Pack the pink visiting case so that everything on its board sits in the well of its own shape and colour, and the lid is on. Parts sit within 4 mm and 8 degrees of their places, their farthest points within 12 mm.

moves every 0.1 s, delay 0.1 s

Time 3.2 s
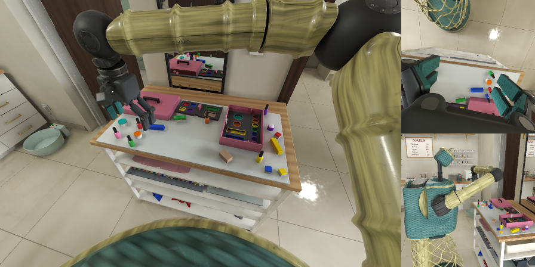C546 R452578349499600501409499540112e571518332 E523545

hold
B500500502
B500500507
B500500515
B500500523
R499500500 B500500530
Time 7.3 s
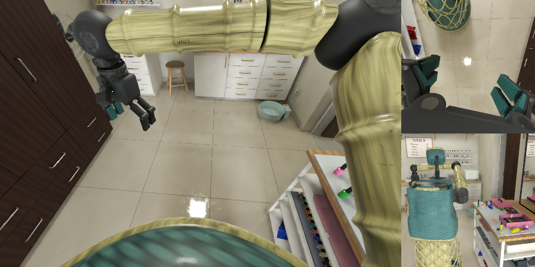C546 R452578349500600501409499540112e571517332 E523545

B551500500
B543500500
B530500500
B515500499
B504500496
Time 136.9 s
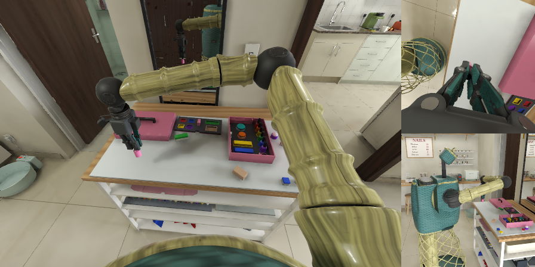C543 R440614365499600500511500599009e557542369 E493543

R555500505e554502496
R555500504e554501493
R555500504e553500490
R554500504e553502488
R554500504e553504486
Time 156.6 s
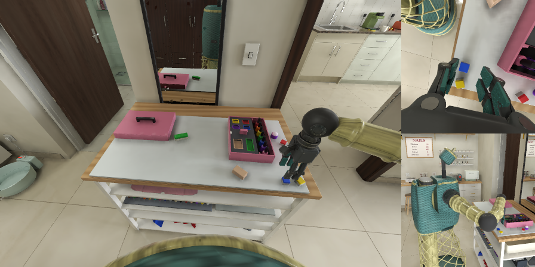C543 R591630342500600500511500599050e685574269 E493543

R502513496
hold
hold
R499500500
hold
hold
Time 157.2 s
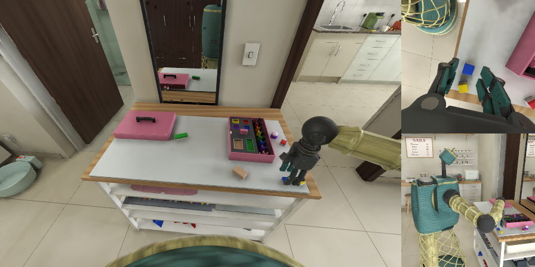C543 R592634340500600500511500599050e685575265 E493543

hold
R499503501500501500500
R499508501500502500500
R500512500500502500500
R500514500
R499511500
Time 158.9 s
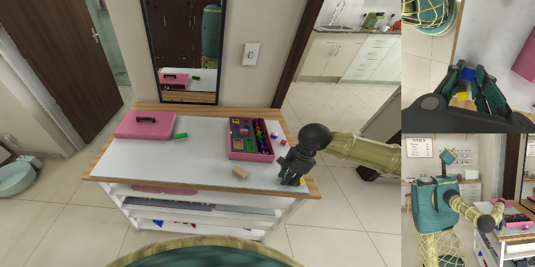C543 R592641341500600500513500599025e685576266 E493543

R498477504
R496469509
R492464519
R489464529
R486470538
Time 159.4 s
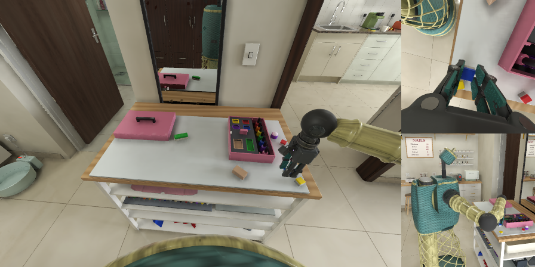C543 R590628345500600500513500599026e684573271 E493543

R484478543
R483485547e483486546
R483490548e482489544
R482496548e480486542
R482498549501499500500e478487541
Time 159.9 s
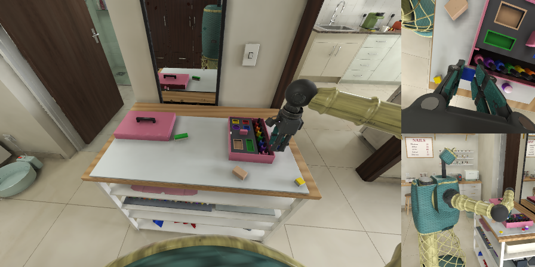C543 R583617368500600499513501599025e676564294 E493543

R483499549e477492540
R483500550e476490538
R483502549e474490537
R482502549e473493536
R483506547e474499534
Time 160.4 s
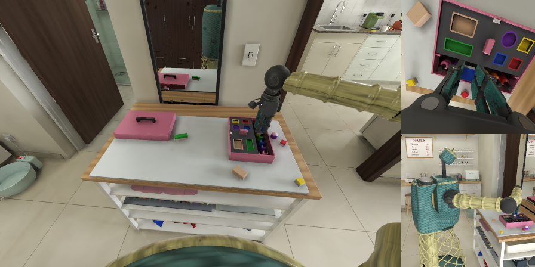C543 R574616395500600499512501599025e663557317 E493543

R485511542
R490517531
R494521518
R497518507
R500512502
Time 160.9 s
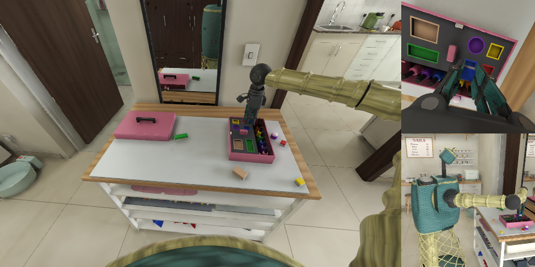C543 R567624415500600499512501599025e652558331 E493543

R501506499
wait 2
R499500500
hold
R500502500
R500503499
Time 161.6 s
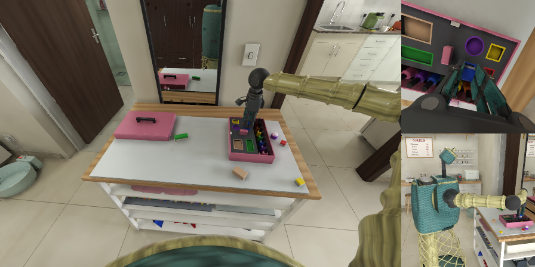C543 R567627415500600500512500599025e652559331 E493543

R500504499
R499504499
R499504500
R500504500
R500504500
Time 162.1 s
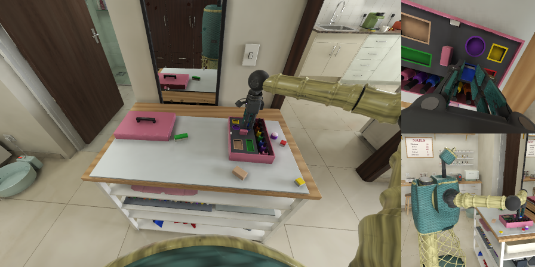C543 R567629415500600500512500599025e652560331 E493543

R500505500
R499505500
R499504500
hold
hold
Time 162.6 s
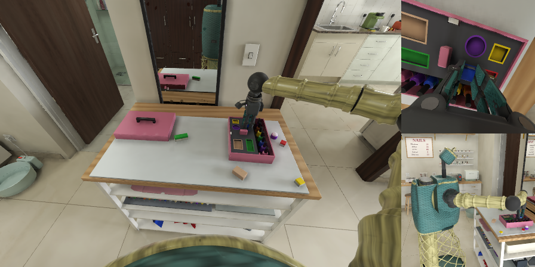C543 R567631415500600500512500599025e652561332 E493543

R500501499500500500510
R500500499500500500507
hold
R499498500
hold
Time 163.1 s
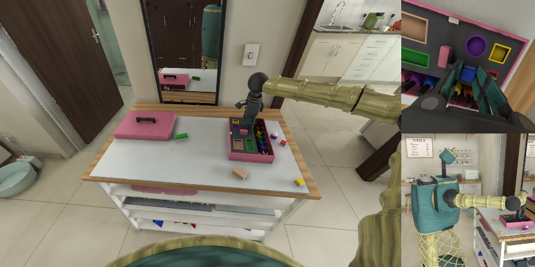C543 R567631415500600500512500599032e652561331 E493543

hold
hold
hold
R499494500
R499487499
R501481497500499500500
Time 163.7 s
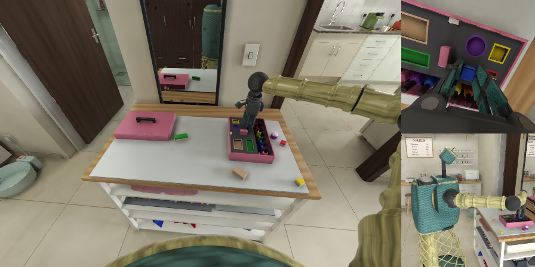C543 R567631415500600500512500599032e652560331 E493543

R504478492500498500518
R510482480500496500500
R517489467500494500500e523502473
R523496457500493500500e529508465
R525498453500492500500e531509460
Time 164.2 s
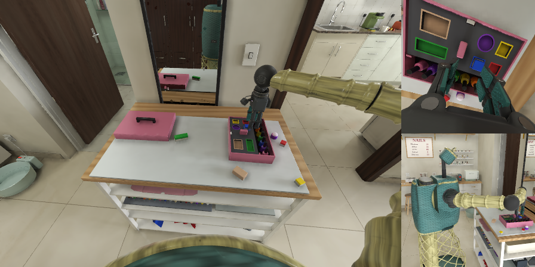C543 R572621407500600500506500600050e658558324 E493543

R525499451499491500500e530510458
R525500451499491500500
R526500451499491500500
R526500451499491500500
R525501450499491500500
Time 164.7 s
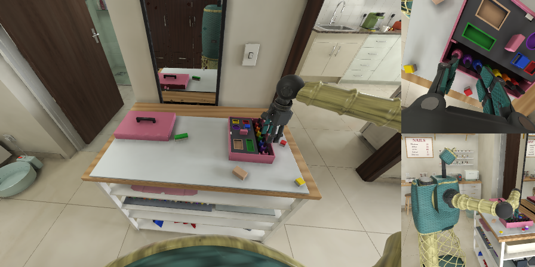C543 R585621381500600501491499600050e674564300 E493543

R525501451499491500500
R525503451499491499500
R525507452499491499500
R524513454499491500500
R522518458499492500500
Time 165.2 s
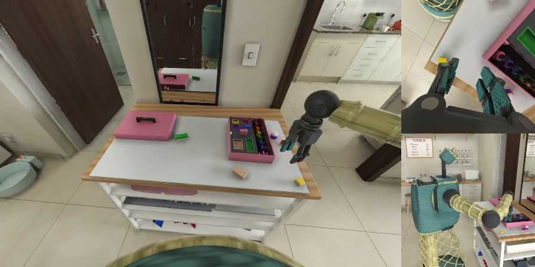C543 R598622355500600501474499597050e684572271 E493543

R516522468499494500500
R510523480499496500500
R504519490
R501513496
R500506499
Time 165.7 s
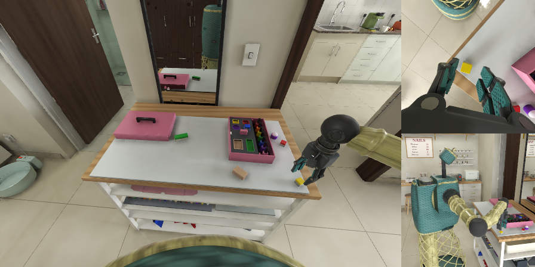C543 R606633340500600500465500594050e687580251 E493543

hold
hold
R500504500500501500500
R501509500500502500500
R501513499
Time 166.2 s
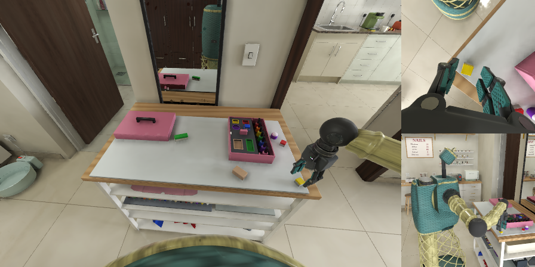C543 R606636340500600500465500594050e687580251 E493543

R500513499
R499510500
R499506500
hold
hold
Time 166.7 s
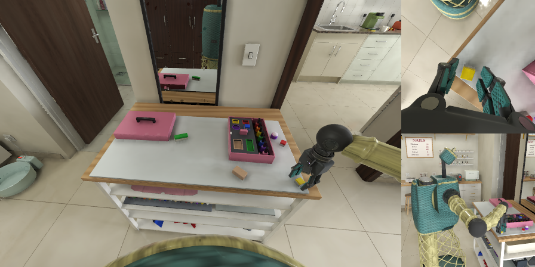C543 R607642339500600500466500594050e687580251 E493543

R499499500500501500469
hold
hold
hold
hold
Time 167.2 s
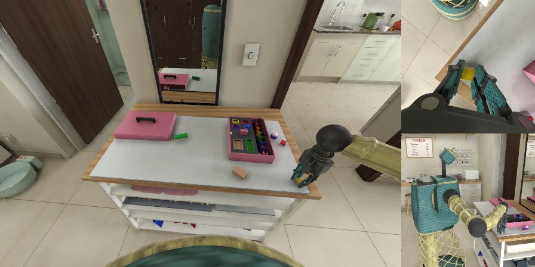C543 R607642339500600500467500594025e687580251 E493543

hold
R500500500500499500493
hold
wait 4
R499494500
R498487501
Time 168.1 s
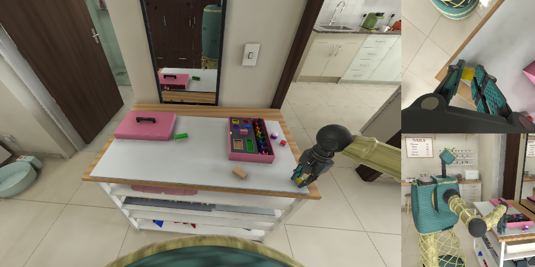C543 R607642340500600500466500594025e687580251 E493543

R496478505500499499500
R494471510500497499500
R488467519500493500500
R483466528500490500500
R478472536500487500500
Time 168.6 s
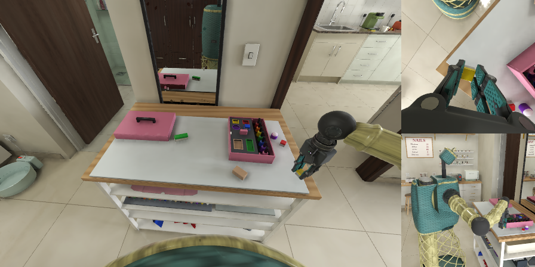C543 R604629344500600500461500592025e686578258 E493543

R475479540500485500500
R474485542500485500500e485481554
R474489543500485500500e483484552
R473493544501484500500
R473495545501484500500
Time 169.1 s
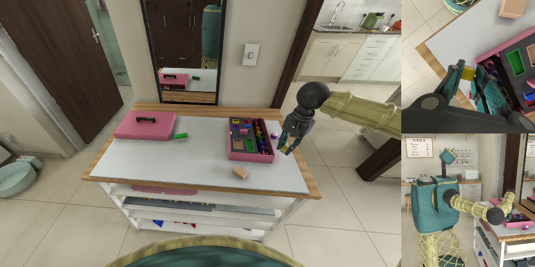C543 R591618366500600499438501579025e680567286 E493543

R473497544501484500500
R473498544501484501500
R473499544501484501500
R473500544501484500500e473494541
R473501544501484500500
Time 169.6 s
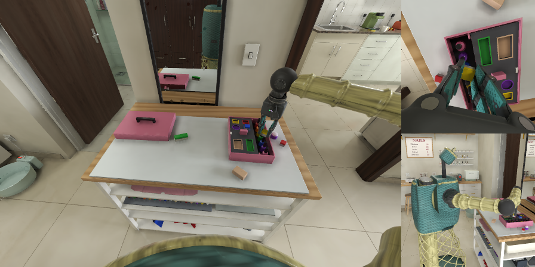C543 R577617390500600499418500557025e667559311 E493543

R473501545501484500500
R474501545501484500500
R474503544501485500500
R475507542501485500500
R477512538501486500500e471506528
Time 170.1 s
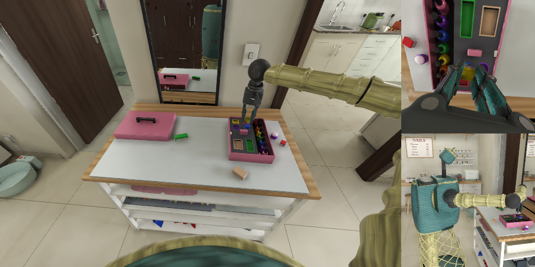C543 R564617412500600499405500532025e649556333 E493543

R483516529501490500500
R489519519501493500500
R495516510
R499511503501499500500
R500505500
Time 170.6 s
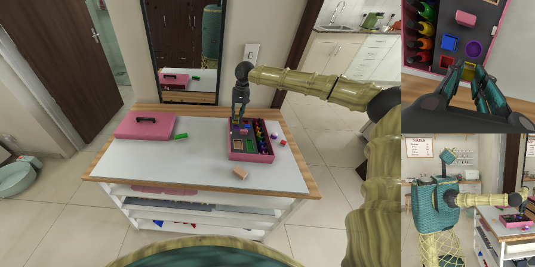C543 R555625429500600499401500513025e638559344 E493543

hold
R500500500
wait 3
R499501499
R499503499
R499505500
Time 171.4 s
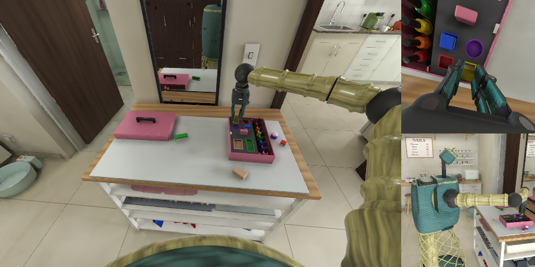C543 R555627429500600500401500513025e638560344 E493543

R500505500
R500505500
R500505500
R499505500
R499505499
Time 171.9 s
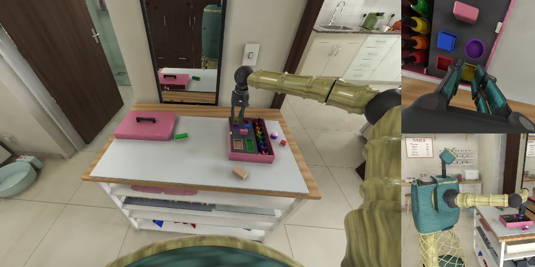C543 R555630429500600500401500513025e638561344 E493543

R499503499
R500502499
hold
R500502500
hold
R500502500500499500510
R500500500500499500507
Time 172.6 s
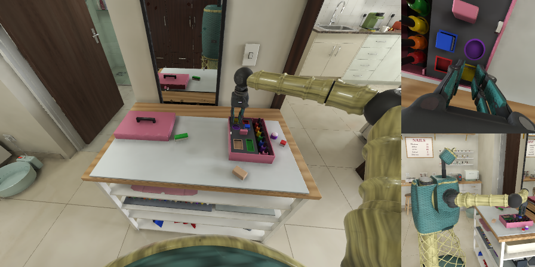C543 R555631429500600500401500513025e638561344 E493543

hold
hold
hold
hold
hold
hold
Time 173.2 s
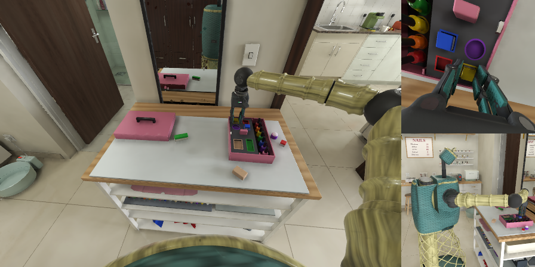C543 R555631429500600500401500512032e638561344 E493543

R499494499
R498488499500501500500
R494484498500503500500
R487484496500506500516
R475488493500510500500
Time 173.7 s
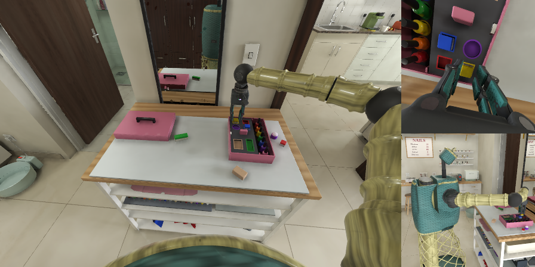C543 R553626429500600500401500515032e638559344 E493543

R466493490500514500500
R462497489500516500500e483499512
R460499488500517500500
R460500488500518500500
R459499488500518500500
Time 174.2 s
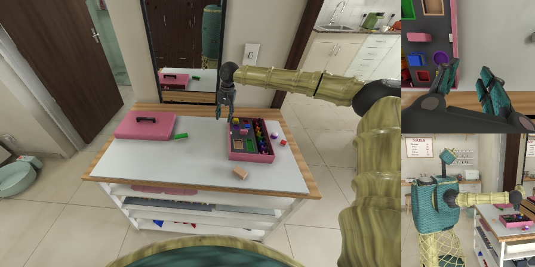C543 R534623423500600500409500542048e630557350 E493543

R459499487500518500500
R460500487500518500500
R460500488500518500500
R459500488500517500500e474498513
R459500488500517500500e472498513
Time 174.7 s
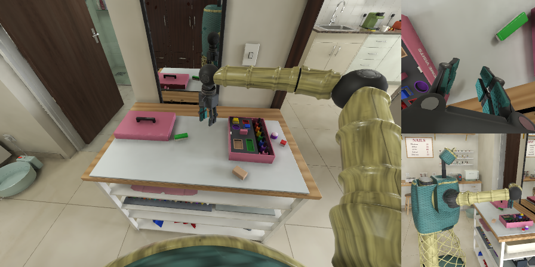C543 R512623417500600500429500570048e617553357 E493543

R460501488500518500500e472498512
R460501488500518500500
R460503488500517500500
R461507488500517500500
R464511489500516501500
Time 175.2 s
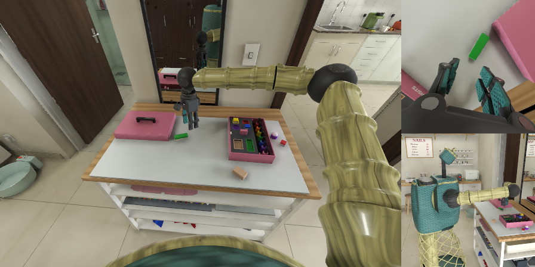C543 R490624411501600500455501589048e601552364 E493543

R472515491500512501500
R480518494501509500500
R489516497501505500500
R495511498
R499505499
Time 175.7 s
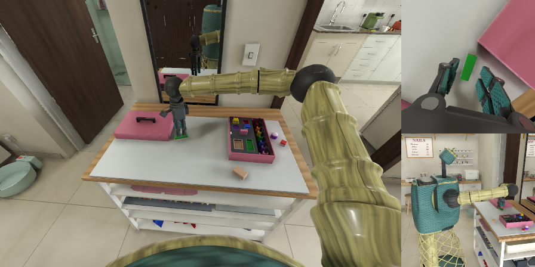C543 R479633408501600500472500596048e589553368 E493543

hold
R500500500
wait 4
R501500500
hold
hold
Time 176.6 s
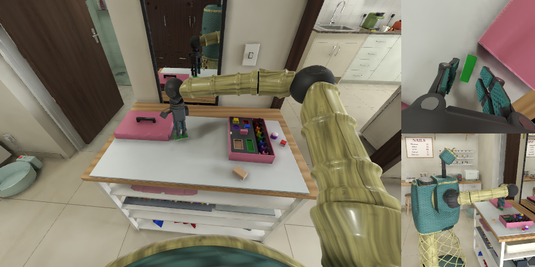C543 R479633408500600500471500596048e590554368 E493543

hold
R499505500500501500500e500506501
R499511500500502500500
R500515501
R500514501
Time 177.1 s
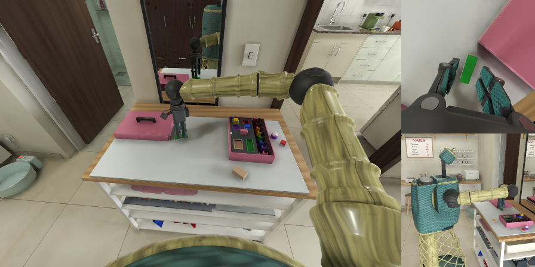C543 R479636408500600500473500596048e589556368 E493543

R500511500
R500507499
hold
R499501500
R499500500500500500469
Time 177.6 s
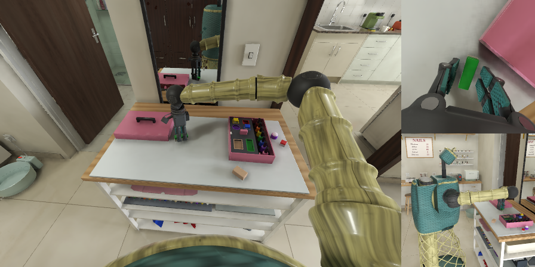C543 R479641408500600500473500596048e589559368 E493543

hold
R500499500
hold
hold
hold
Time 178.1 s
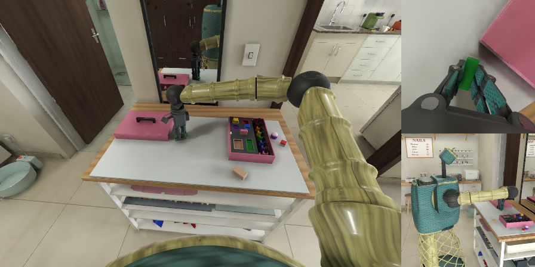C543 R479641408500600500473500596023e589559369 E493543

R501494499500500500493
R503486499500499500500
R510476497500496500500
R519470494500492500500
R532471491499487500500
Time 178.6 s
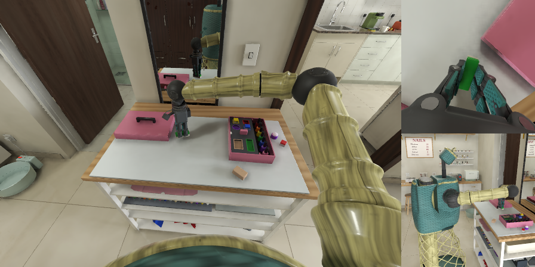C543 R482634407500600500469500595023e592556367 E493543

R543476489499484500500e543493484
R548483488499482500500e548497481
R549488487499481500500e546500480
R548492486499481499500
R549496486500481499500
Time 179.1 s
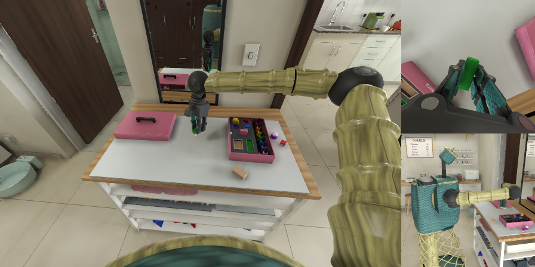C543 R503624401499600500444499583023e614552358 E493543

R549498486500480499500
R549499487499480500500
R549500487499481500500e542508471
R549500487499481500500e540511470
R548500487500481499500
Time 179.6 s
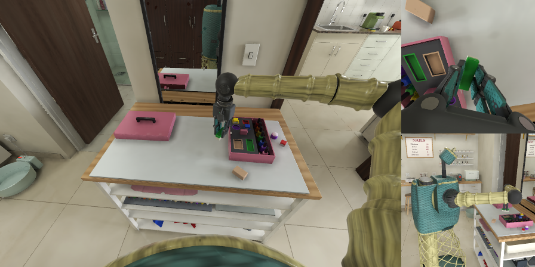C543 R529623394499600500418499557023e638553343 E493543

R548500487500481499500
R547500487499482499500
R545500487499483500500
R538503489500485500500
R530506492500488500500
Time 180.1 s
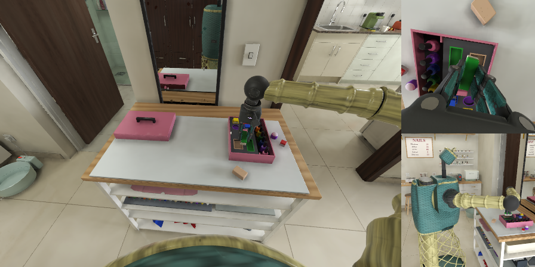C543 R557623386499600500403499523023e657558324 E493543

R518508495500492499500
R509508498500496499500
R502505499
hold
R499499500
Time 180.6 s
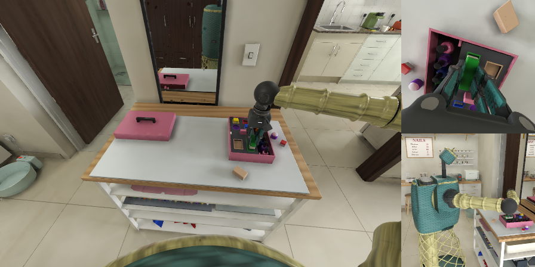C543 R565627384500600500401500513023e663560317 E493543

hold
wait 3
R498499500
hold
hold
hold
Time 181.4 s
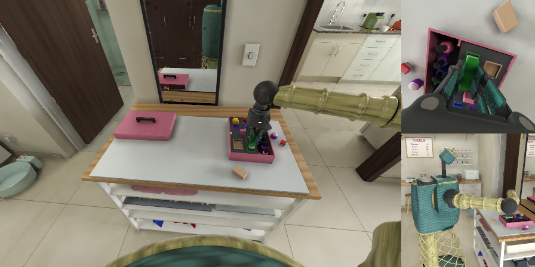C543 R564626384500600500401500513023e663560317 E493543

R500501499
R499503499
R498505500
R498505500e499505502
R499505500
R500505500
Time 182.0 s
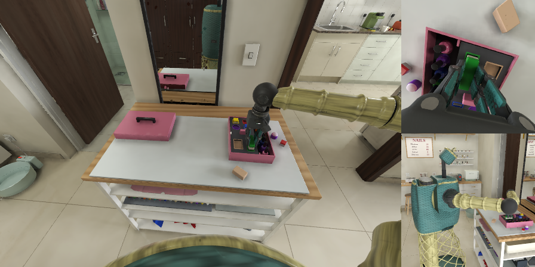C543 R564628384500600500401500513023e663561317 E493543

R500505500
R499505499
R499504499
hold
hold
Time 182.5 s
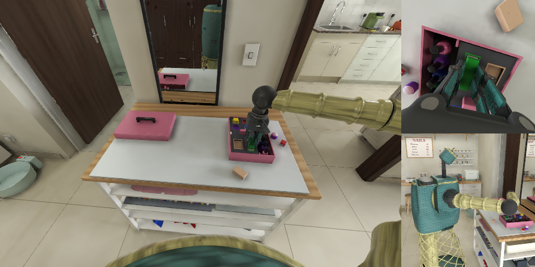C543 R564631384500600500401500513023e663562318 E493543

R499500500499500500510
R499499500499500500507
R500499500500500500500
R500499500
hold
